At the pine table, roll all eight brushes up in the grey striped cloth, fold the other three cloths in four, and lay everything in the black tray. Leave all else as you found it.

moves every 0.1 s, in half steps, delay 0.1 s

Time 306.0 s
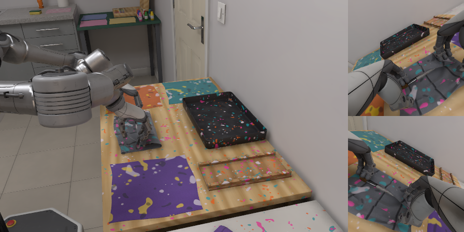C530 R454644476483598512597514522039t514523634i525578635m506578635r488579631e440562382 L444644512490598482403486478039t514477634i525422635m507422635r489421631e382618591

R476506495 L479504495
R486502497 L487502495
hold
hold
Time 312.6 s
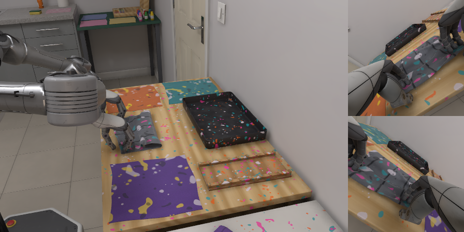C530 R443651469502600502598498521022t516533633i525570635m506573635r489570631e442565388 L431651514503600499402502478024t515469635i525430636m507429636r489429631e378623591

Rt499495502i500501501m500501501r500501500 L496500498t500496499i500503499m500501500r500504500
R497498500t500500501i500498500m500497501r500498500 Lt501492498i500505498m500502499r500507500
Rt500501500i500498500m500499500r500496500 Lt500498500i500502500m500503500r500502500
Rt501510497i499493498m500497499r500494500 Lt500497500i500502500m500501500r500503500
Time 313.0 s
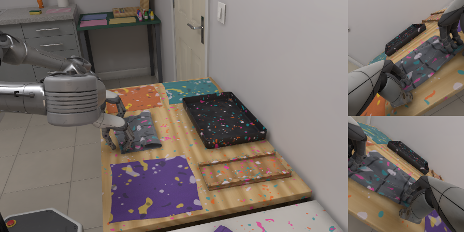C530 R443651469502600502598498521023t515532634i525570636m506572635r489570631e442565388 L430651513503600499402502478018t516466634i525433635m506430635r489433631e378623590

Rt500501500i500499500m500498500r500499500 Lt500493498i499504499m500502499r500502500
Rt500502500i500498500m500498500r500499500 Lt500500501i500501500m500502500r499500500
Rt499495502i501502501m500500501r500501500 L497498500t499500500m500501500r500501500
R496498498t500499501i501500500m500498500 Lt500497499i500501500m500501500r500502500
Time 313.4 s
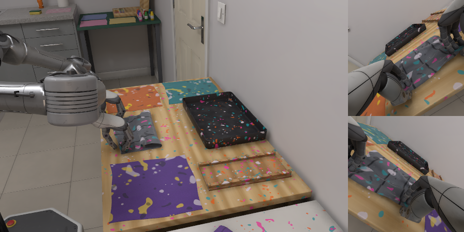C530 R443651470502600502598498521015t516536633i524566635m506569635r489566631e442565388 L430651513503600499402502478009t517460633i524436634m506433634r489436631e378623590

Rt500505499i500496499m500497499r500497500 Lt500502500i500500501m500501500r500499500
Rt500501500i500499500m500498500r500501500
Rt500503499i499499500m500499500r500498500 Lt499503501r500499500
Rt500506498i499498499m500499499r500497500 Li500501499m500499500r500502500
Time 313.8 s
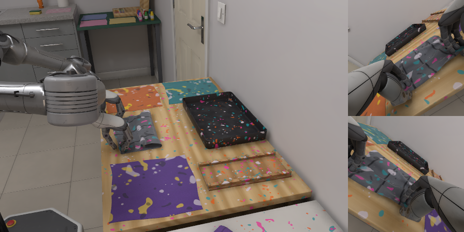C530 R443651469502600502598498521011t516538634i525564635m506566635r489565631e442565388 L430651514503600499402502478012t516463634i524435636m506434635r489435631e378623591

Rt500500501i500499500m500498500r500499500 Lt500493498i500505498m500501499r500506500
Rt500502500i500499500m500499500r500497500 L496500498t500500501i500501500m500501501r500501500
Rt500505498i500497499m500498499 Lt500499500m500500501r500501500
Rt500498500i500501500m500499500r500501500 Lt500495499i500502500m500501500r500501500
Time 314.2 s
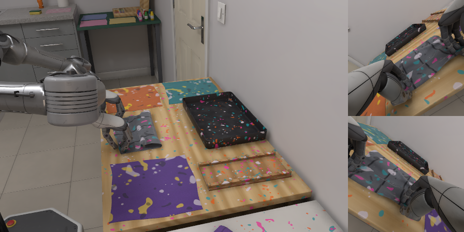C530 R443651469502600502598498521009t517539634i525563635m506565635r489563631e442565388 L430651513503600499402502478007t517460633i524438635m506435635r489439631e377623591

Rt499496501r500503500 Lt500501500i500499500m500502500r500498500
Rt499496502i501501501m500499501r500501500 Li500501500m500501500r500501500
Rt500502500i500499500m500501500r500497500 Lt500498500i500502500m500502500r500503500
R497500500t500500501i500501500m500499500r500499500 Lt501491497i499506498m500502498
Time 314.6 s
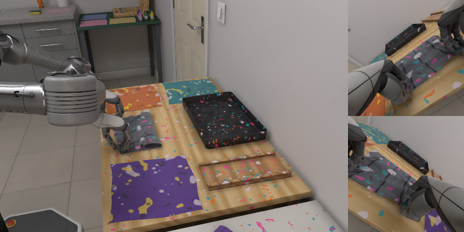C530 R443651469502600502598498521010t516538634i525564635m506564635r489564631e442565388 L430651513503600499402502478008t517461634i525437635m506436635r489437631e377623590

Rt500501500i500501500m501500500r500499500 Lt501488496i499507497m500504498r500503500
Rt500506498i500497499m500498499r500497500 Lt501484494i499509497m500505498r500502500
R497498500t500502500i500500501m500499501r500499500 Lt501487495i499508497
Ri500497501m500497501 L497498500t500488495m500503499
